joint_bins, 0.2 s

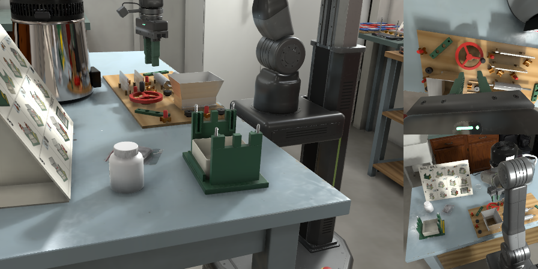R joints -2 21 97 0 62 -12, 463 -53 964, 0 1 -100, 23 -97 -1, 30. Torso joints 398. Base. Camera 823 1241 1256, -35 -86 -36, -93 37 3

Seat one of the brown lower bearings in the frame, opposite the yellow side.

150 135 120 127 129 131 70 128 128 128 128
